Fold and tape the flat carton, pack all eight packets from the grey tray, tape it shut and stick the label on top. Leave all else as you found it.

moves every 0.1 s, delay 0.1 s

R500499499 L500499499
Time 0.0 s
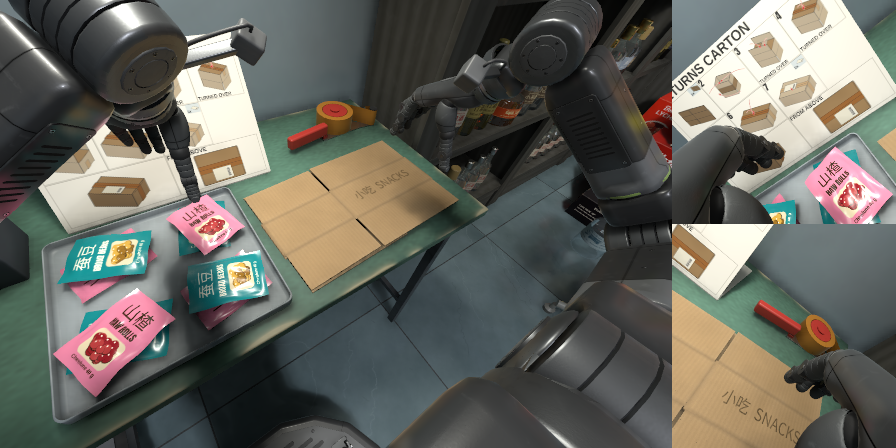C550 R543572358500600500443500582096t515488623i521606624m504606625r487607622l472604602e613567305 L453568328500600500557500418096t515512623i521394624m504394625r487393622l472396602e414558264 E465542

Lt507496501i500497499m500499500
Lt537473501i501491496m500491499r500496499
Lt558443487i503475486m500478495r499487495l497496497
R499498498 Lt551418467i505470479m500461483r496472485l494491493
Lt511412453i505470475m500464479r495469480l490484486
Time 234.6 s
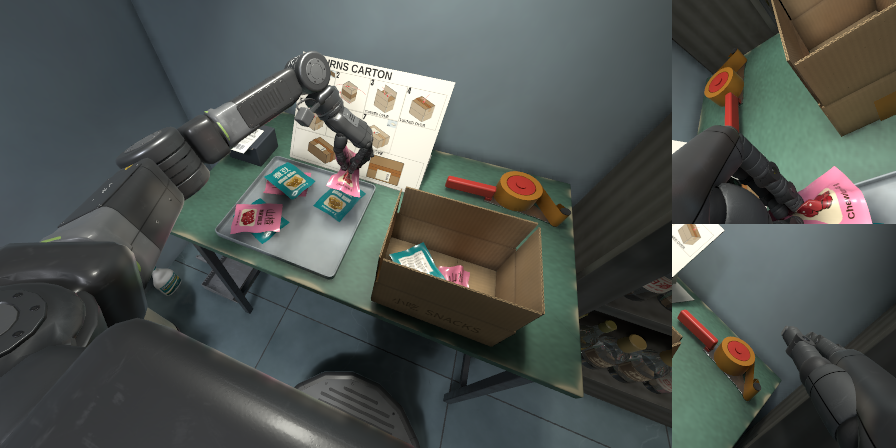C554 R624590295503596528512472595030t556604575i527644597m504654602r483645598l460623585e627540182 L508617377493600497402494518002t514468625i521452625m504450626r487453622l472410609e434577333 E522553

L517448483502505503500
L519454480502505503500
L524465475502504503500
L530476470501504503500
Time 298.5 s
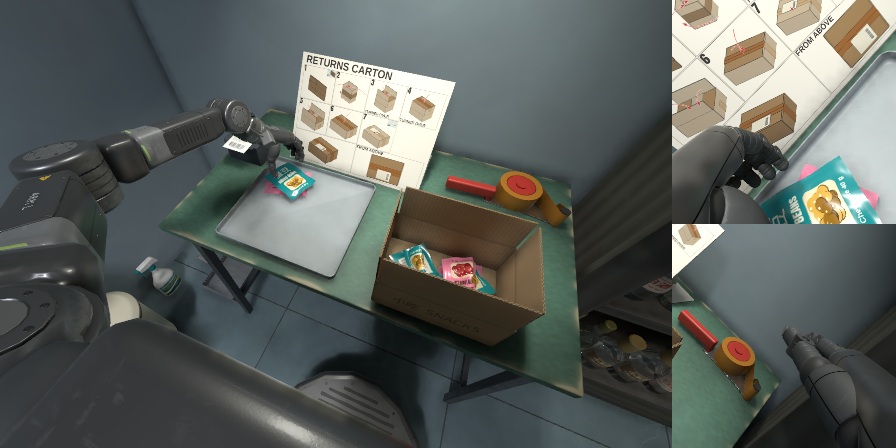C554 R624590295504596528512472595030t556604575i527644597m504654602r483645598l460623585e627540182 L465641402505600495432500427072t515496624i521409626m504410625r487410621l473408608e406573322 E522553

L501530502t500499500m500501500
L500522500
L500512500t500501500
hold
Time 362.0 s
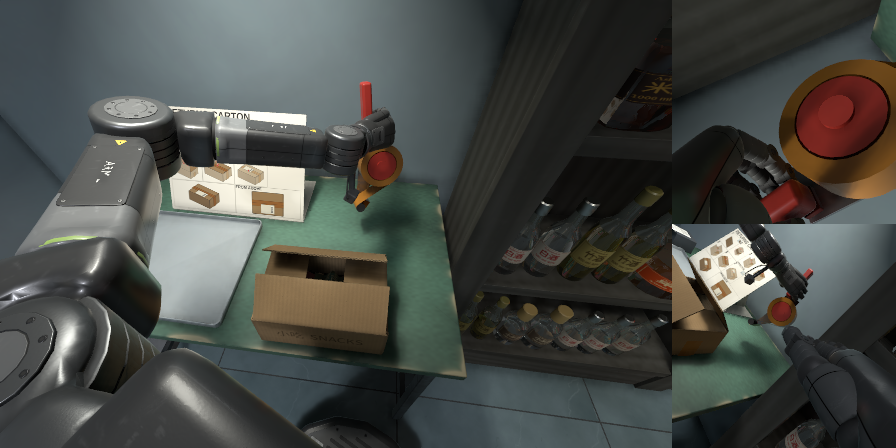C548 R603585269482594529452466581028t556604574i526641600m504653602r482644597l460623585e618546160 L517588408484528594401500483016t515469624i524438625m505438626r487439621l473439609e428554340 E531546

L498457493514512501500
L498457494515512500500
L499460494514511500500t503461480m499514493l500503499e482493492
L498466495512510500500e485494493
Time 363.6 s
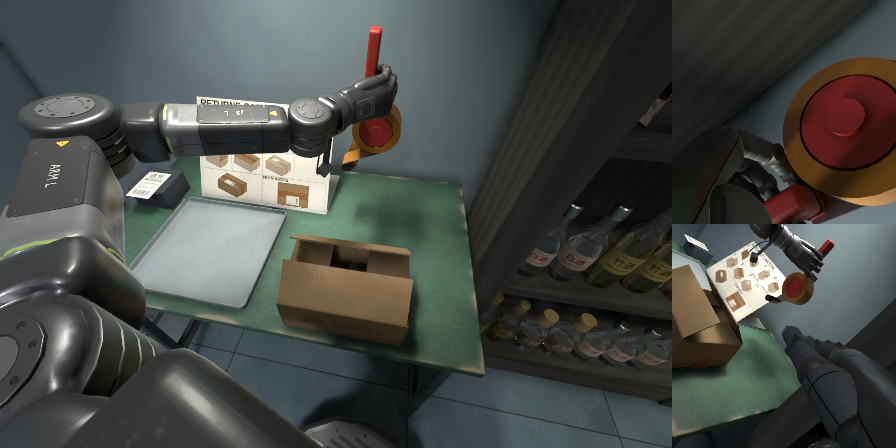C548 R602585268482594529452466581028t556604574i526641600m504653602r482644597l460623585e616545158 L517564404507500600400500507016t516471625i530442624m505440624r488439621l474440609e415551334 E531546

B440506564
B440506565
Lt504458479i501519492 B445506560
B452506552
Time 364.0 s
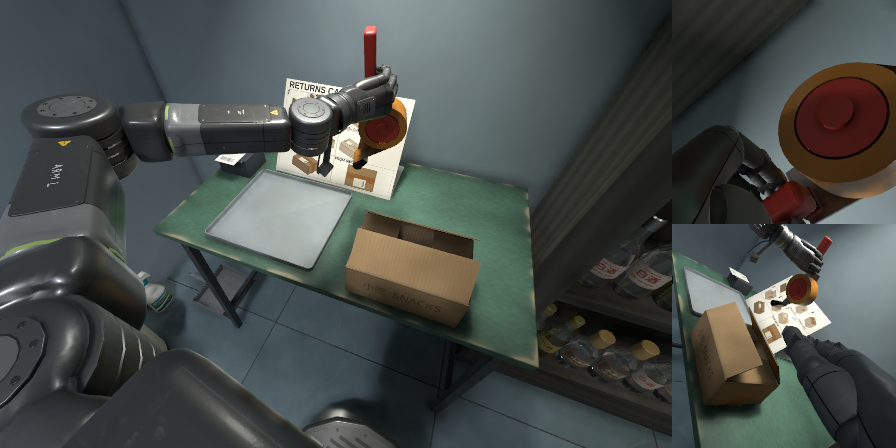C548 R603585269483594529452466581028t556604574i526641600m504653602r482644597l460623585e619546160 L518565405507500600400501507016t515470624i517439624m504439625r488440621l474442609e417551336 E531546

B463504540
Li500520491l499501500 B475503527
hold
hold
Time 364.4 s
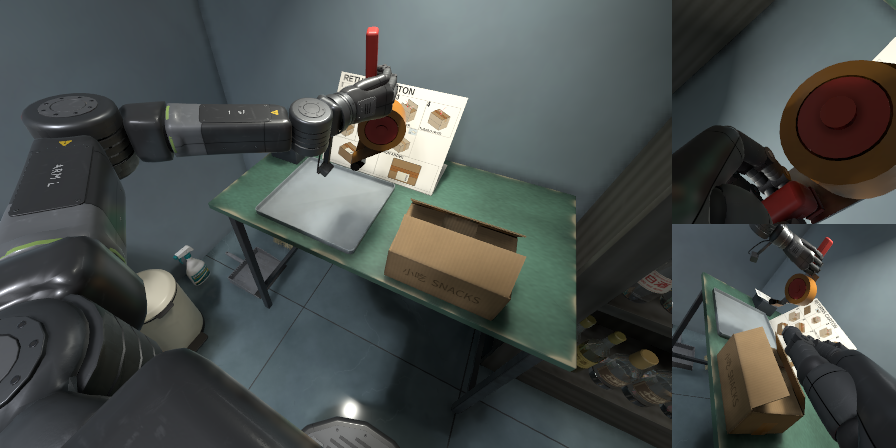C548 R604585269483594529452466581028t556604574i526641600m504653602r482644597l460623585e620546162 L518564406507500600400501507016t516470624i520439624m505439625r488440621l473441609e419551338 E531546

hold
hold
hold
hold
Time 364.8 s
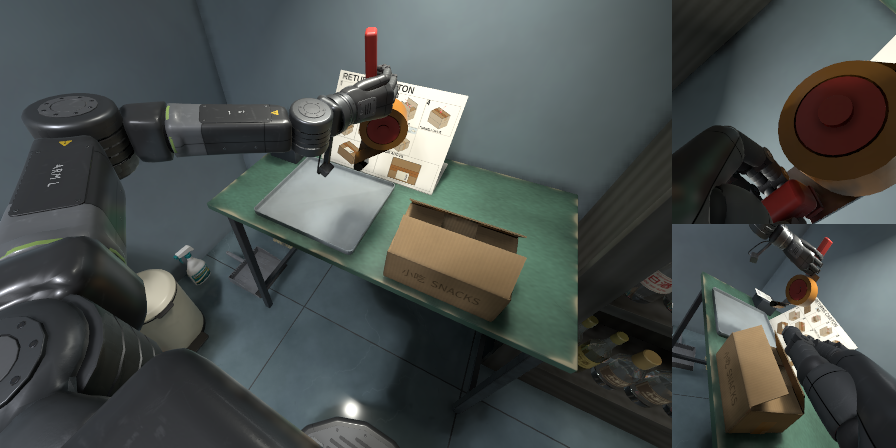C548 R603585269482594529452466581028t556604574i526641600m504653602r482644597l460623585e617546159 L517565405507501600400500507016t516469624i519439624m505439625r488440621l473442609e416551334 E531546

hold
hold
Lt502460479r501505498
hold
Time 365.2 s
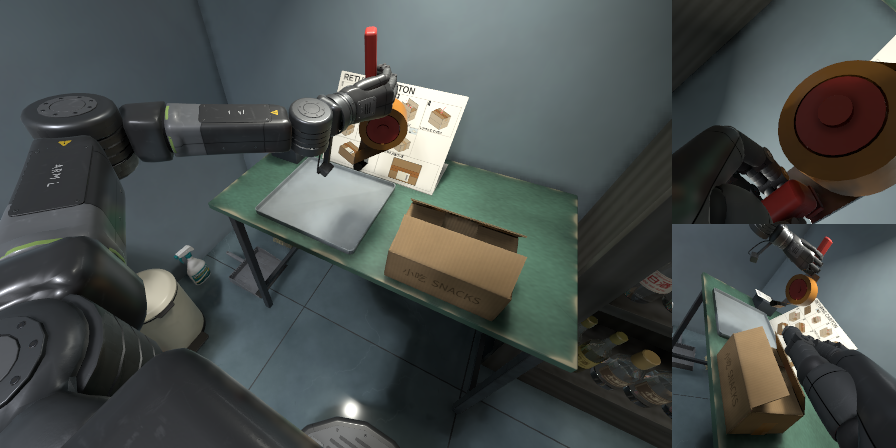C548 R603585269483594529452466581028t556604574i526641600m504653602r482644597l460623585e618546160 L518565405507500600400500507016t516469624i519439624m505439625r488440621l473442609e417551335 E531546

hold
R499498499 L499497499
Re500504500 Le499502500
Re499509500 L499497499e499505500
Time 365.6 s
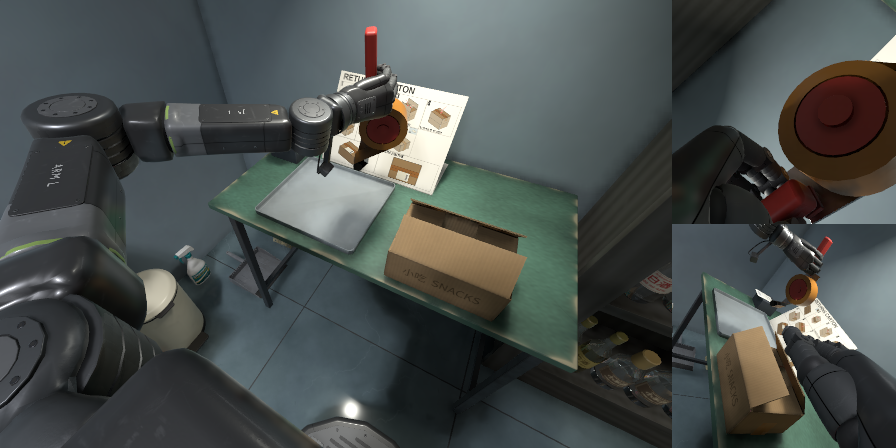C548 R603585269483594529452466581028t556604574i526641600m504653602r482644597l460623585e618546160 L518564405507500600400500507015t516469624i519438624m505439625r488440621l473442609e417551335 E531546

Re499513500 Le499509500
Re500515500 Le498509501
Re500515500 Le499509501
Re500514501 L499498500t501460480m500511496l501501499e499509501
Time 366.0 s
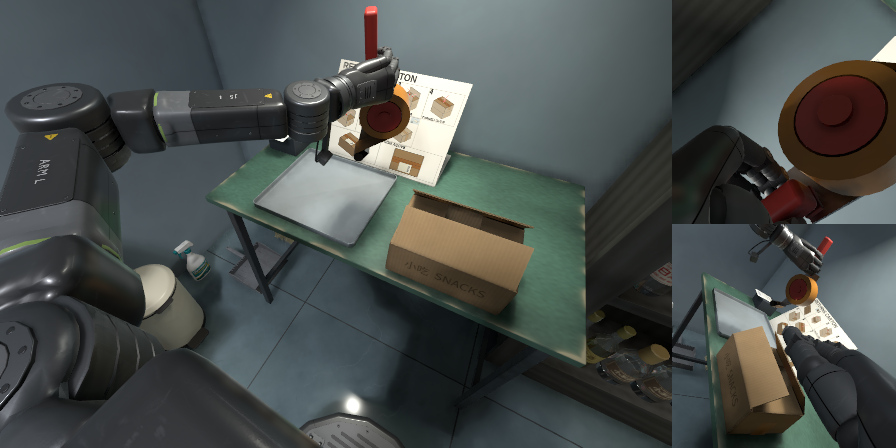C549 R602578267483594529452466581028t556604574i526641600m504653602r482644597l460623585e617544158 L517558403507500600400500507015t516469624i519438624m505439625r488440621l473442609e415547334 E531546

R500500499e500512501 L499499500e499508501
Re500508501 L500499499e499505500
L500498499
hold
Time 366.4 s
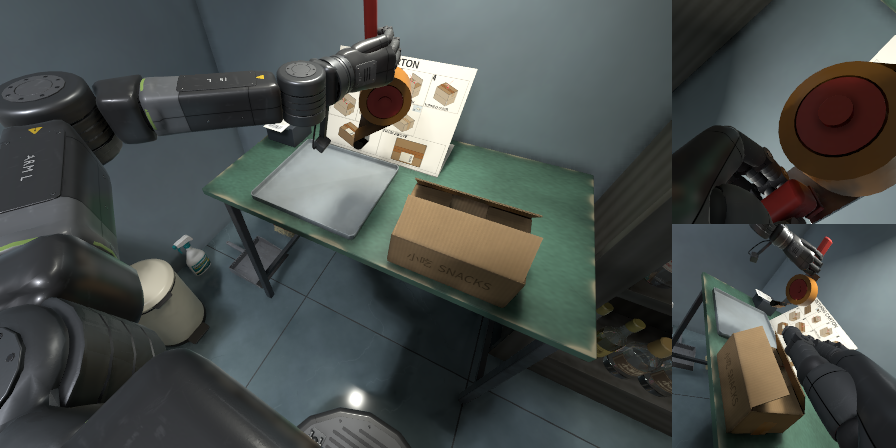C550 R601573265483594529452466581028t556604574i526641600m504653602r482644597l460623585e616543157 L515553402507500600400500507016t516469624i519438624m504439625r488440621l474442609e414545332 E531546

hold
R499500500
hold
E499500
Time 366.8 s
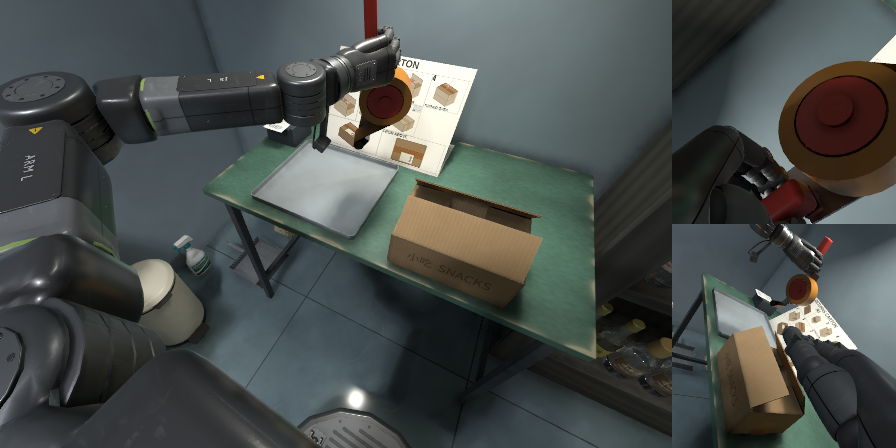C550 R601573265483594529452466581029t556604574i526641600m504653602r482644597l460623585e616544157 L515553402507500600400500507016t516469624i519438624m504439625r488440621l474442609e414545332 E531546

E485497
E458491
Ri500500499 E426484
E406480
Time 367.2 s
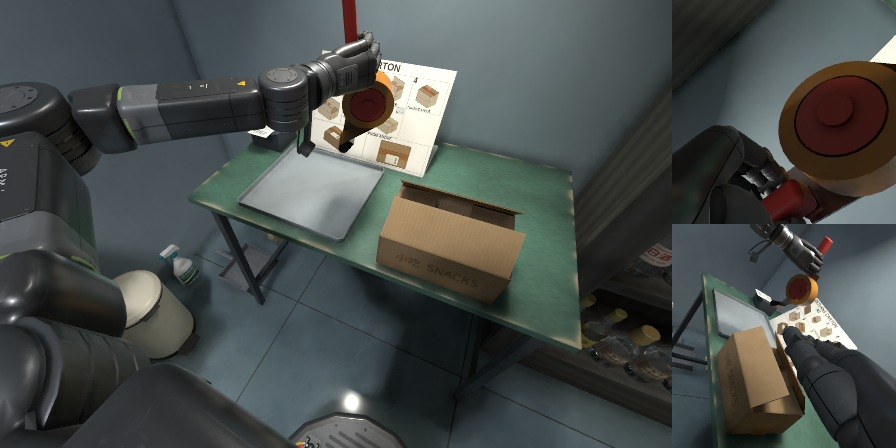C548 R595574278479594527442466574028t556604574i526641600m504653602r482644597l460623585e624544172 L493553402494500600400500494016t516469624i519438624m504439625r488440621l474442609e401546320 E524545

E406480
Ri501504495 E428485
hold
hold
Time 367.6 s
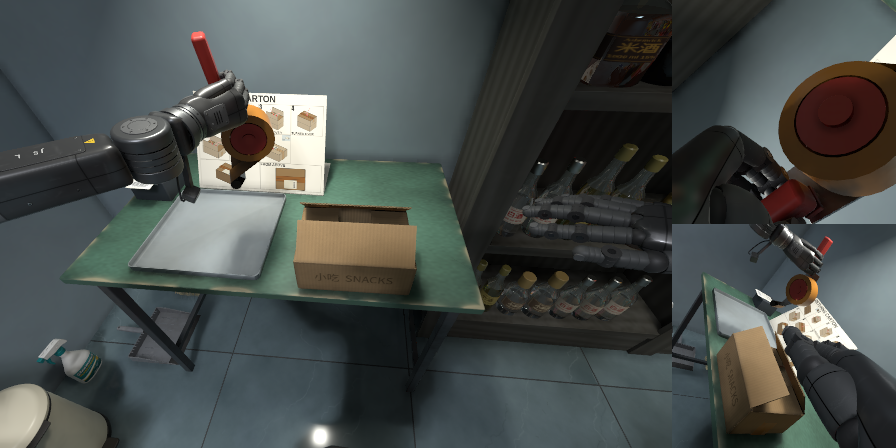C544 R575575306471594518421466551028t556604574i526640601m504653602r482644597l460623585e636546215 L437555390462500592408500462016t516469624i519438624m504439625r488440621l474442609e377547282 E505541

hold
Lt500460480l500501500
hold
hold
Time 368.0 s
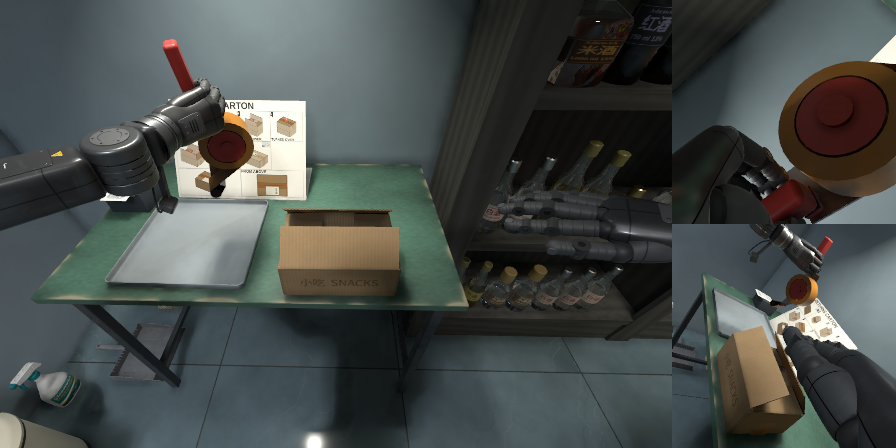C544 R573575307471594518420466549028t556604574i527641601m504653602r482644597l460623585e637546218 L434555388460500591409500460016t515469624i519438624m504439625r488440621l473441609e376547279 E503541

R499500500
R493504506500502500500 L500498497500501497500
R486510514501504501500 L499499494501503493500
R477517523501506501500 L499499491501505489500
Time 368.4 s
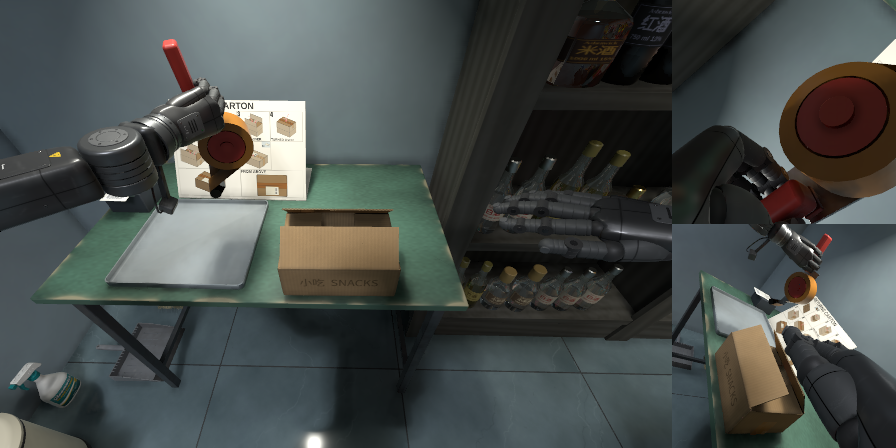C544 R571577309471594518421466550028t556604574i527641601m504653602r482644597l460623585e637546220 L434555388460501592408503460016t515469624i519438624m504439625r488440621l473441609e376547279 E503541

R471522530501507501500 L498499489501506487500
R467524534502508501500 L498498487502507485500
R467525535502509501500 L498499487502507485500
R466525535502509501500 L499499487502508485500
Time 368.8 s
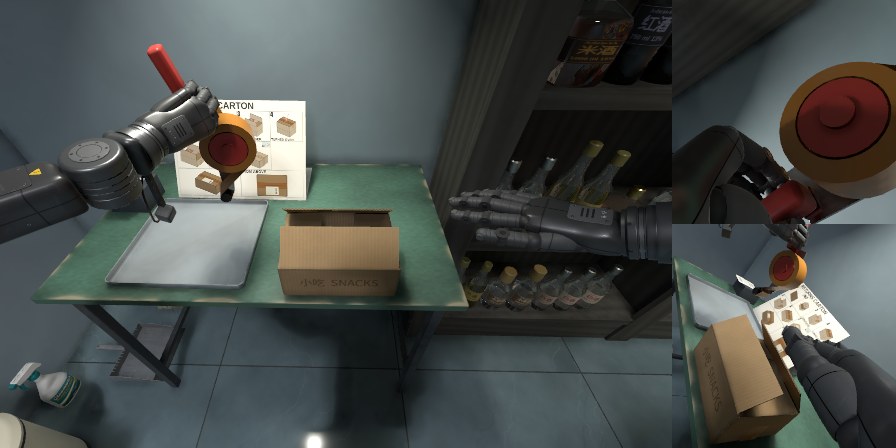C544 R560586322472593522427464558028t556604574i527641601m504653602r482644597l460623585e637559234 L434555383469506595407520469016t515469624i519438624m504439625r488440621l473441609e372552274 E503541

R467525535502509501500 L499499487502508485500
R467525535502509501500 L499499487501507485500
R467525534502509501500 L498499487501507485500
R467525534502509501500 L499499487502507485500
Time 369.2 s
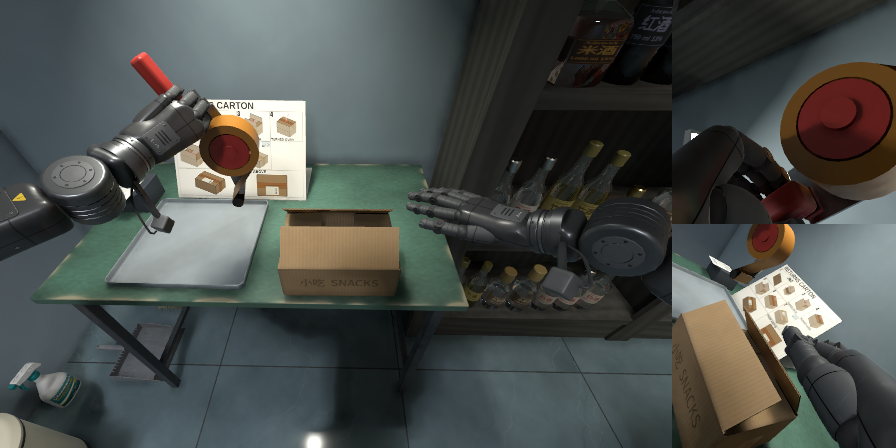C544 R546596336473593527435462566028t556604574i527641601m504653602r482644597l460623585e631574252 L434556378481509598411539479016t514469624i519439624m504439625r488439621l473441609e370558268 E503541

R468525534502508501500 L499500487502507484500
R468525534503508501500 L500499487502507484500
R469526534502509501500 L499499488502507484500i501519492r500505498l500503499e497508490
R471526530502508501500 L497502489502506484500
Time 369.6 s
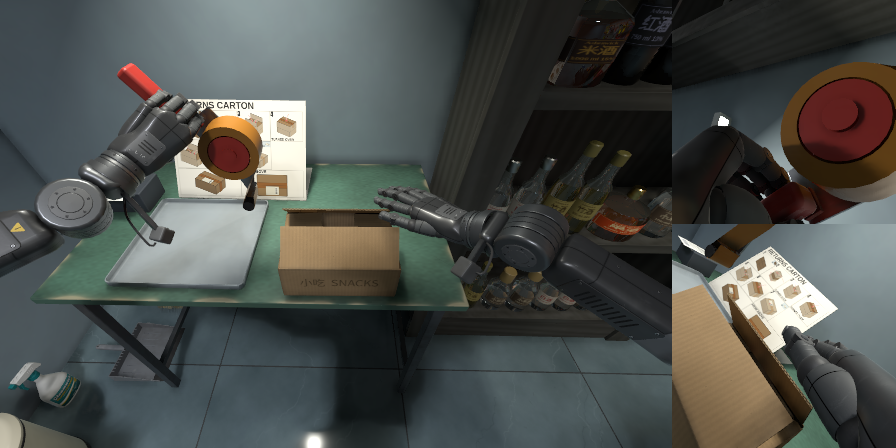C544 R532608352475591532445459573028t556604574i527641601m504653602r482644597l460623585e616590270 L434557373494510599421560490016t514470624i519439624m504439625r488439621l473440609e368564261 E503541

R475526526502507501500 L494506490501505484500
R482526519502505500500 L491515492501504484500
R489527512501504500500 L487522494501503484500
R495526506 L485530496500502484500
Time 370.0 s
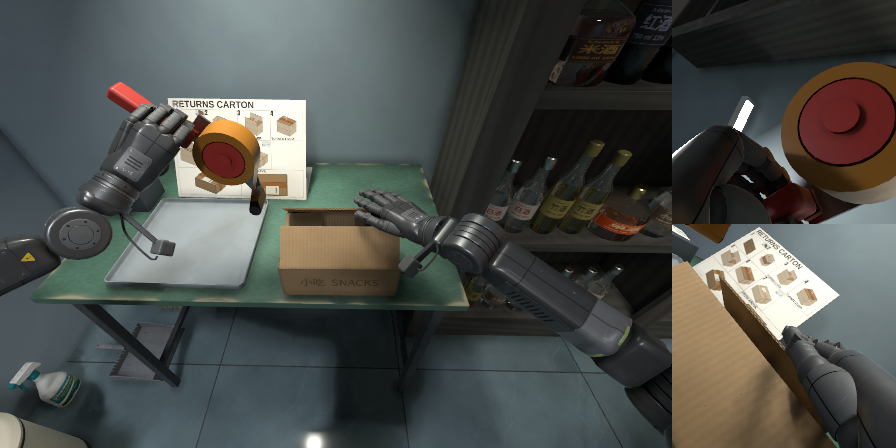C544 R523619361477591535451458576028t556604574i527641601m504653602r482644597l460623585e605600275 L430563370502508600435576495016t513470624i519440624m504439625r488439621l473440609e367566258 E503541

R499525501 L483532498500501485500
R501524498 L483533499500500485500
R501525496i500502497 L483532500500500486500
R501526496 L484531500500500487500t504458479i501517493m500510496
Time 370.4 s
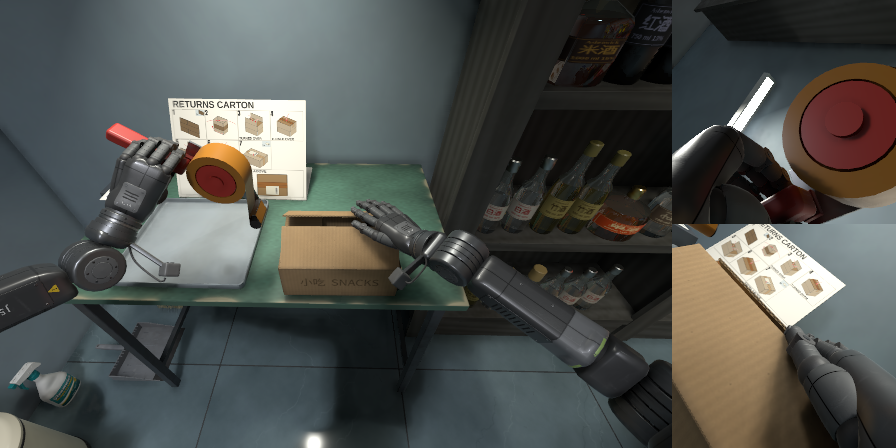C544 R523627362477590536451457576028t554605573i527642599m504653602r482644597l460623585e603603273 L424575370505508600449586496016t513471624i519440624m504439625r488438621l473439609e368570258 E503541

R502524496i500502497 L484529500500499488500
R502522496t501499502i500502496 L485527499499499488500
R502521496i500501497 L486525499499500488500t505458479i499515494m501510496
R501519496t500499502i500497501 L487522499500500489500
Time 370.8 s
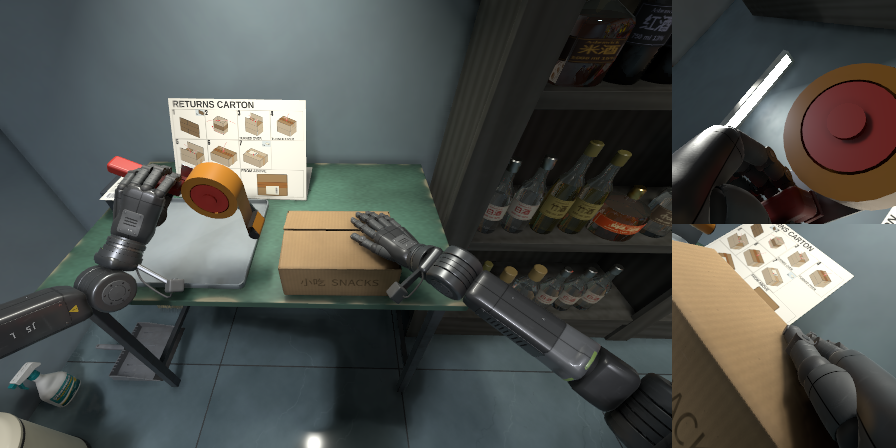C544 R523636361476590537452456576029t555604574i526644596m504653602r482644597l460623585e602607270 L416588370506507600466594495016t512471624i521441624m504439625r488438621l473439609e370577259 E503541

R501518496i500500498 L488522500500500490500
R502516496i500498500 L491518500500499492500
R502515496t502498502i501499499r500501500 L494513500499499494500
R502513497t503498502i501498500 L497505499500500496500t506458479
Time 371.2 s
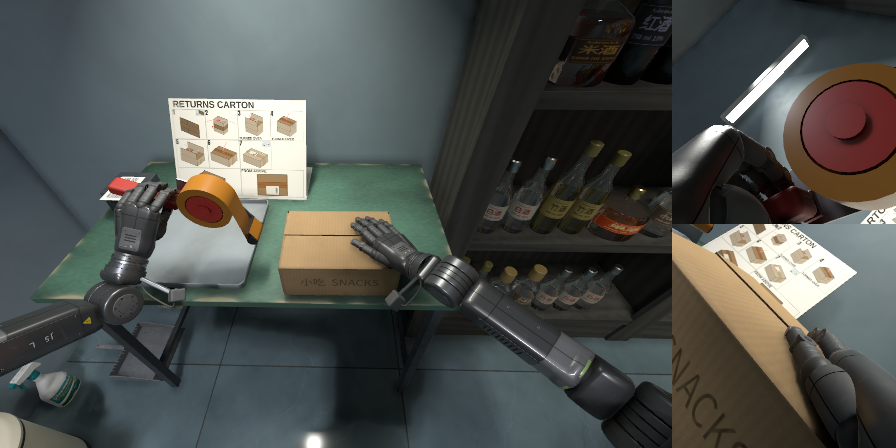C544 R523639360476590538452455576030t553605574i526645593m504655599r482646595l460624584e601609268 L412596370506506600475597496016t512471624i521441624m505439625r488438621l473439609e372580260 E503541

Ri501498501r500499502 L499500500500500498500
Rt504498501i501498502m501498503
Ri501498503m501497504 L501498500
Ri501498504m501496505l501498502 L502498500499500499500t507457478l500505499
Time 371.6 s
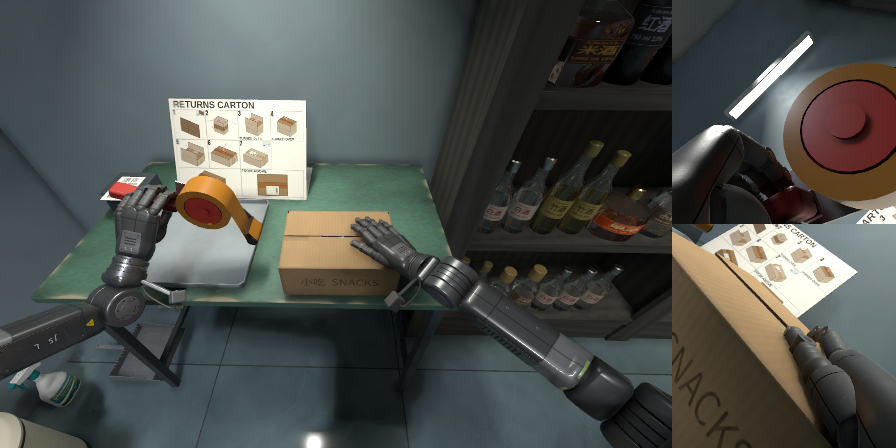C544 R523639361476590538452455576030t554605574i527644593m504656599r482647595l460624584e601609268 L411597370507506600477597496016t513471624i521441624m505439625r488438621l473439609e372582260 E503541

Rt504497502i500498504m501496505 L501498500
Rt504497502i500498504m501495505l501498502
Ri500498504m501495505r500498502
Ri500497504m501495505r500498502l500498502
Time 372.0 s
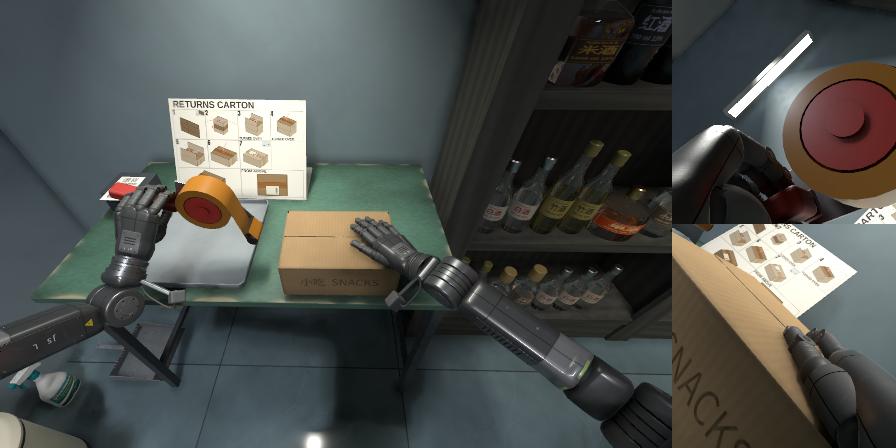C544 R523639361476589537452455576030t555604574i527644595m504654601r482647596l460623585e601609268 L411597370507507600477597495016t513471624i521441624m505439625r488438621l473440609e372581260 E503541

Rr500498502l500498502
Ri499497504m501495506r500496504l500498502
Rt504498501l500498503 Lt508457478r500505498l501505499
R502511496i499497504
Rl500499502
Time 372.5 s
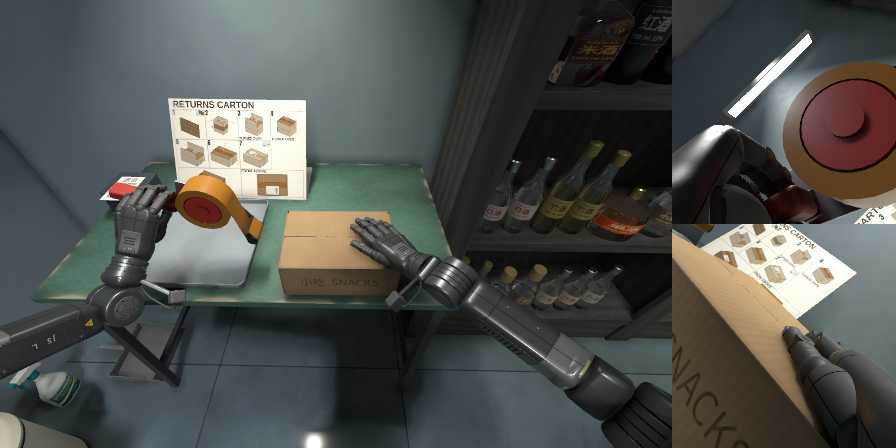C544 R523639361475589538452455575030t556604575i527644596m505654601r482645597l460622586e601609268 L411597370507507600477597495016t514471624i521441624m505439625r488439621l473440609e372581260 E503541

Rt503498501r500497504l500499501
Rt503498501
Rl500499500
Rt503498501
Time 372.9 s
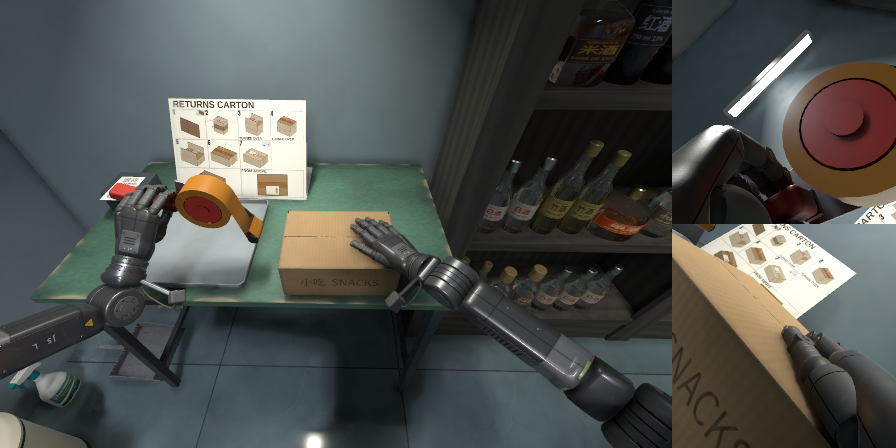C544 R523639361475589538452455575030t556604574i527644597m504654602r482645597l460622586e601609268 L411597370507507600477597495016t514471625i521440624m505439625r487439621l473440609e372581260 E503541

Rm501495506r501497503
Lt508457478m500509497
Rl500500501
Rt502498501m501496505
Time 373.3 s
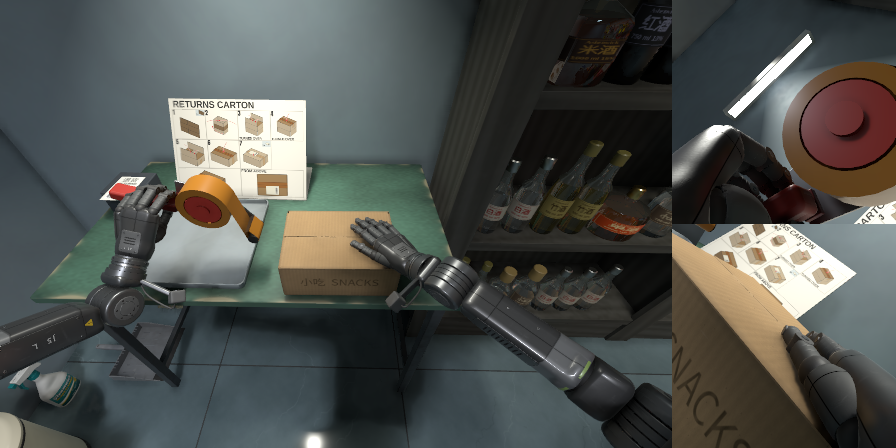C544 R523639361475589538452455575030t556604574i527644597m504654602r483645597l460622585e601609268 L411597370507507600477597495016t514471625i521440624m505439625r487439621l474440609e372581260 E503541

Rm501497504
Rt502499501
Rt505498501m501495505l500499501
Rt504498501
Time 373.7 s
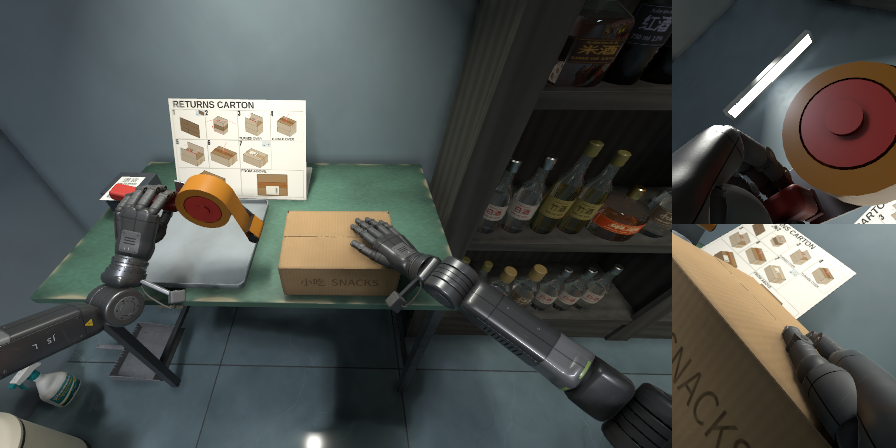C544 R523639361475589538452455575030t556604574i527644597m504654602r483645597l460623586e601609268 L411597370507507600477597495016t514471625i521440624m504439625r487439621l474440609e372581260 E503541

Rt501499501i500497504m501496504r500496504
Rl500500499
Rt500499501m501495505
Ri500498503 L502504500500500497500
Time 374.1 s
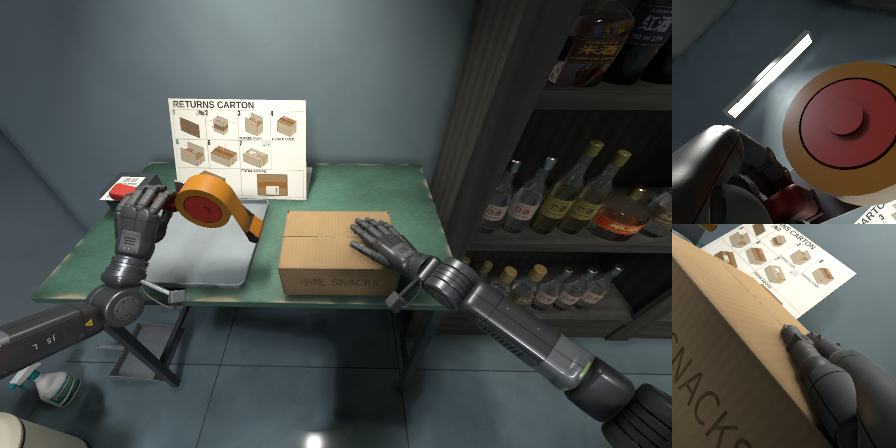C544 R523639360475589538452455575031t557603574i527644597m504654602r482645597l460622585e601609268 L411597370507507600477597495016t514471625i521440624m504439625r487439621l474440609e372581260 E503541

Rt500499501i500497503 L503513500499499495500
Rt500499501 L503519500499499494500
Ri500496504m501495505 L503519499499499494500
L503519499499499494500
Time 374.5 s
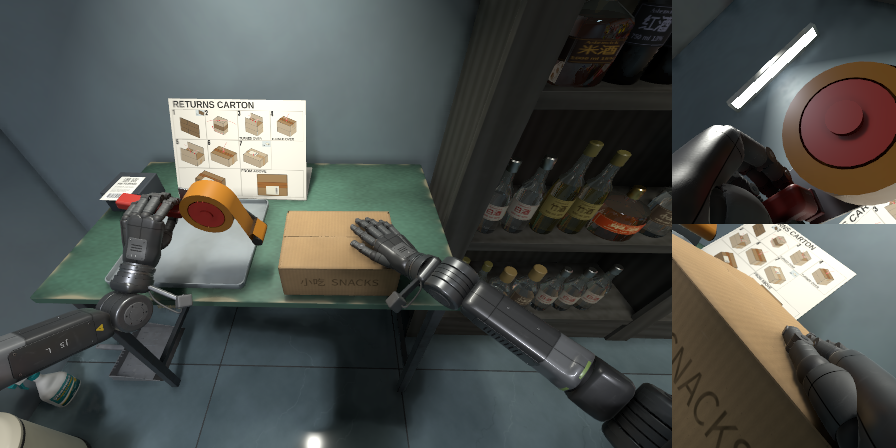C544 R523639361475589538452454575030t555604574i526643598m504653602r482644598l460622585e601609268 L412603370506507600482598494016t515471625i521440624m504439625r487439621l474441609e374585261 E503541

Ri500498502r500496504 L504520499498499494500
Rt502499501 L503519500498499494500
Rm501495505 L504519500498499494500e508510505
Ri501498501r501496504 L503519500499499494500
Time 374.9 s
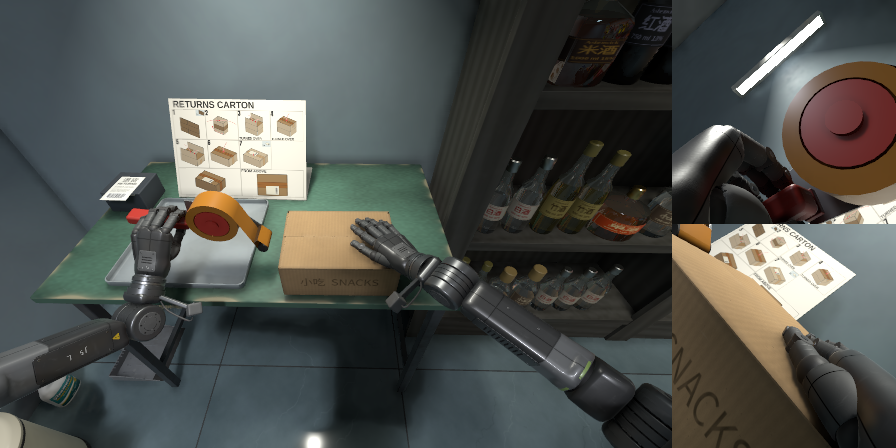C544 R523639361475589538452454575029t555604574i526643598m504653602r482644598l460622585e601609268 L413612370505509599490599492016t515471625i521440624m504439625r487439621l474441609e377590262 E503541

Rt501499501i501498501 L504519499499499495500
Ri501499500 L505518499499500495500
Ri501500499 L507513499499500496500
Rt500499501i501500498r501497504 L509508500t508457478i499514495
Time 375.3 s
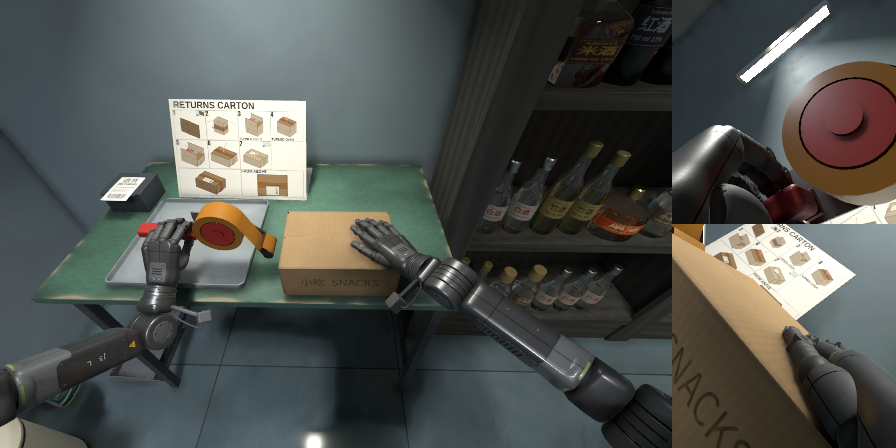C544 R523639361475589538452454575029t556604574i526643598m504652602r482644598l460622585e601609268 L414621369506510599496599490016t515471625i521440624m504439625r487439621l474441609e381596264 E503541

Ri501501497 L511505500
Ri501502496 L509501500
Rt502499501i501502495r500498503 L505499500i500516494l500505498
Ri501502495
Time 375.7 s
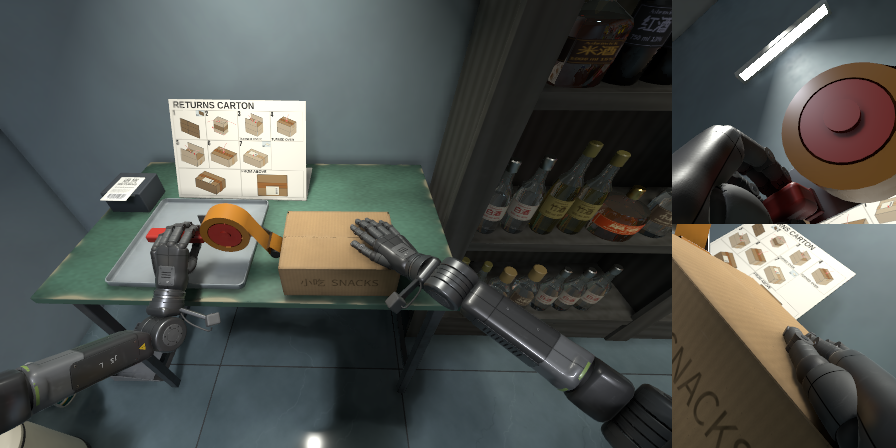C544 R523639361475589538452454575030t555604574i527644597m505653602r483645598l460622585e601609268 L417622369505510599497599490016t515470624i520439625m504439625r487439621l473441609e382598265 E503541

Rt501500501i501503494r500498503
Rt499500501i500499501m501495507r500497504
Ri499498504r501494507
Ri499498504m501495506
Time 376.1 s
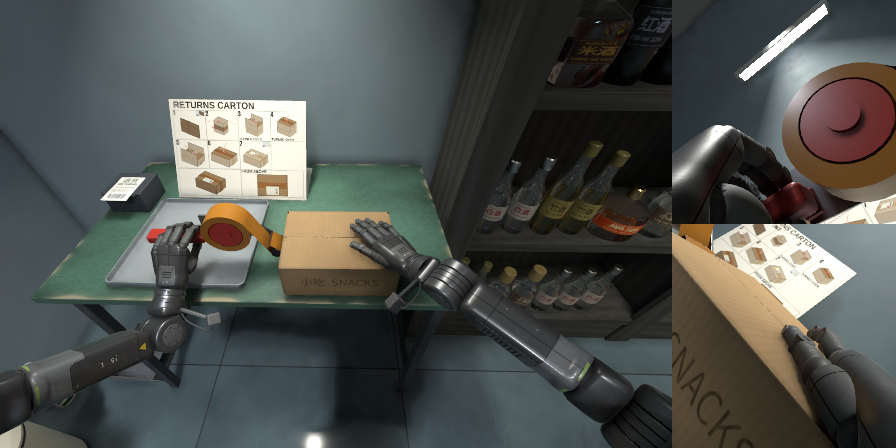C544 R522639360476589538452455575031t556604574i528646593m504654601r482645597l460623585e601609268 L417622369505510599497599490016t516470624i521440625m504439625r487440620l473442608e383598265 E503541

Ri499499503m501496505 L502499501
Rt500499501m501495506r502493506
Rt500499501m501496504r501498501 L502499501
Ri500500499r501495504
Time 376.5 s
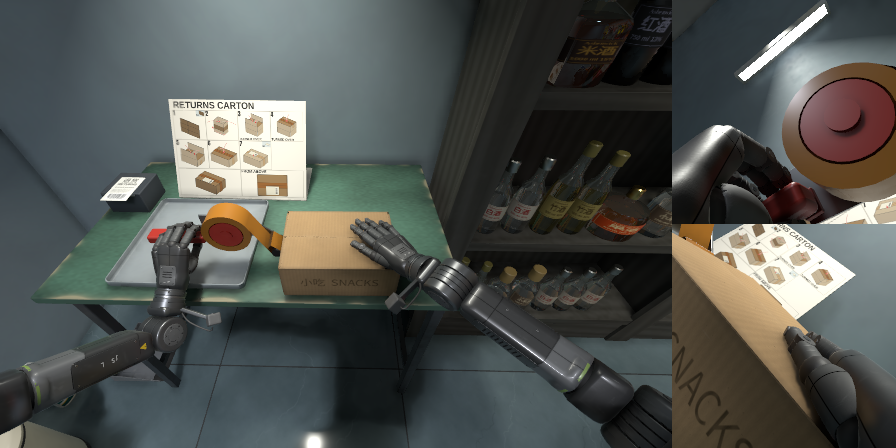C544 R522639361475589539452454575029t554604574i527644596m504653603r482644598l460623585e601609268 L418622370505510599497599490016t516470624i521440625m504439625r487440620l473442608e383598265 E503541

Rt499500501i500499500m501496504r501498501
Rt498500501m501497503r501497503
Ri500499501m501496504r501498502 L502498500
Rt499500501i501500499r500499502 L503498500
Rt501499501i501499501m501495505 L504498500
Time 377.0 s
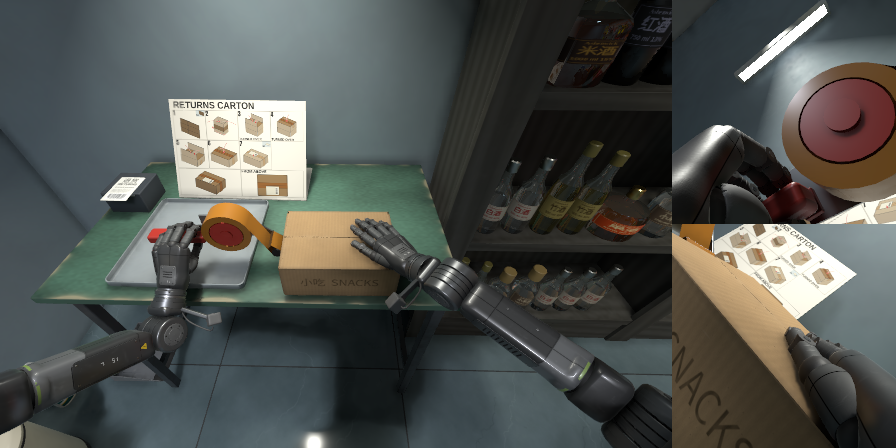C544 R523639361475589538452455575029t552605574i526644597m504654602r483645597l460623585e601609268 L418622370505510599497599490016t516470624i521440625m504439625r487440620l473442608e383598265 E503541

Rt500499501i501500499r500498503 L504499500
Ri501499500r501497503 L504499500
Ri501500499 L504499500
Rt500500501i501499500
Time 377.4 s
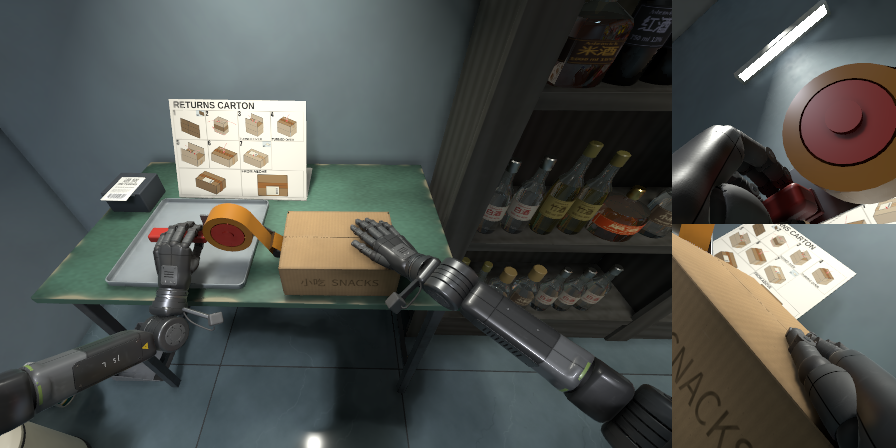C544 R523639361475589538452455575029t552605574i527644597m504653602r483645597l460623585e601609268 L419622370505510599497599490016t515471624i521440625m504439625r487439620l473441608e383598265 E503541

Rt499500500i501500498r500497503 L504499500
Ri501500498r500497504
Rt498500500i501502496r500496504
Ri501501496r500497504
Ri501503494
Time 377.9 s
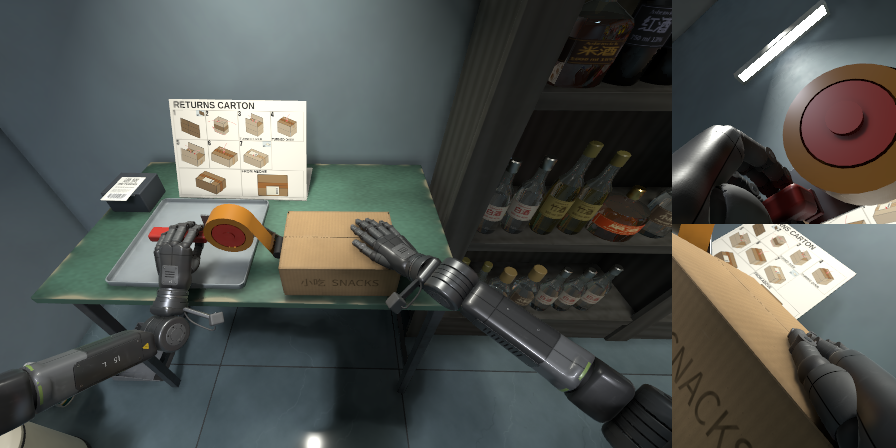C544 R523639361475589538452455575029t550605574i527644596m504653602r483645597l460623585e601609268 L419622370505510599496599490016t515471624i521440625m504439625r487439620l473441608e383598265 E503541

Ri501503494 L504499500
Ri500499501
Ri499498504m501495506
Ri499498504
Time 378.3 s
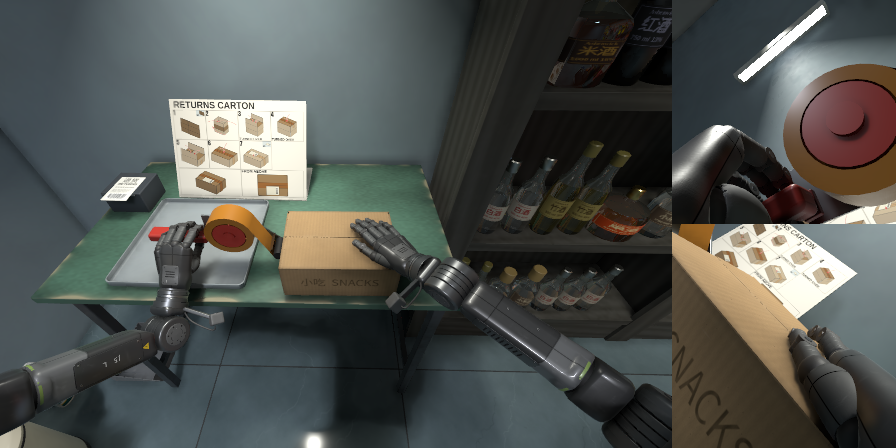C544 R523639361476589538452455575029t550605574i527645594m504654601r482645597l460623585e601609268 L419622370505510599496599490016t514471624i521440624m504439625r487439621l473441609e383598265 E503541

Ri499498503l500499501
Rl500500501
Rm501494506l500499501 L503496500
Rt500500501 L503493500
Ri500499502l501500500 L503491500500501498500
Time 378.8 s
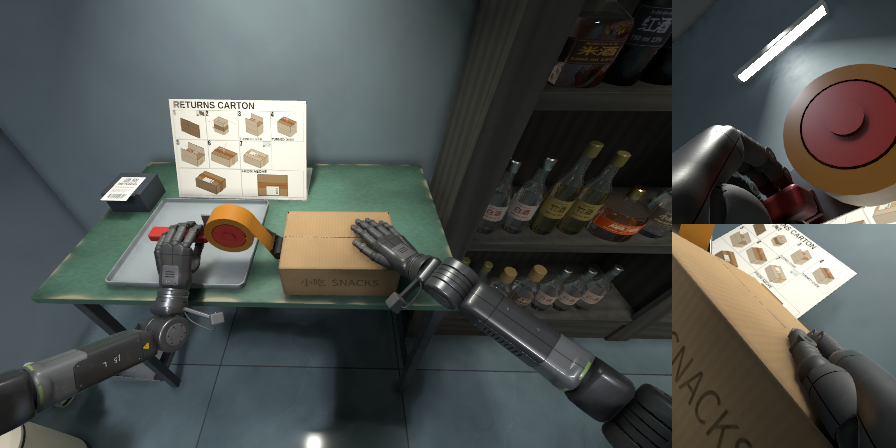C544 R523639361476589538452455575029t550605574i527644596m505654602r482645597l460622585e601609268 L419622370505510599496599490016t514471625i521440624m504439625r487439621l473441609e383598265 E503541

Rl500501500 L503490501i499514495r500503499l501505499
Rt500499501i500498502l500501500 L503489501500501497500
Ri500499501 L502489500
Ri500499501m501494507l500500499 L502490500501501497500
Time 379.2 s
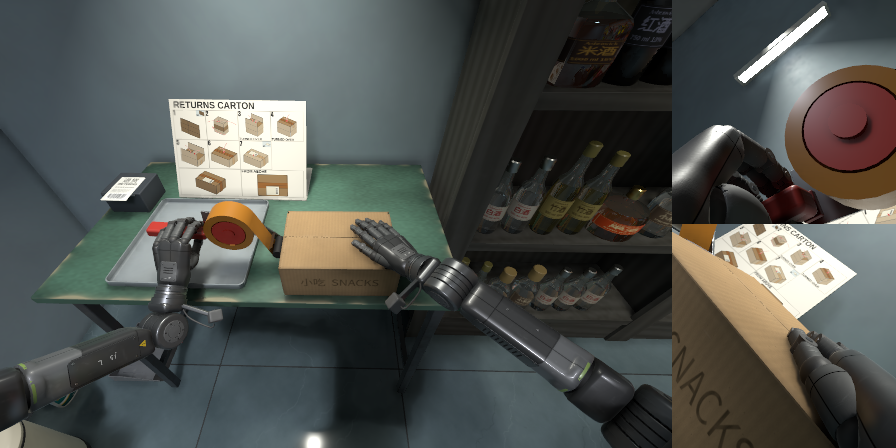C544 R523639360476589538452455575028t551605574i527644596m504654601r482645597l460624585e601609268 L419619370506510599497599490016t513471624i520441625m504439625r487438621l474439609e382596265 E503541

Ri500498502l500501499 L502490500
Ri500498503l500500499 L503490500t510457477i500514494l501506498
Rl500499501 L503489500500501498500
Ri500498503 L503492501
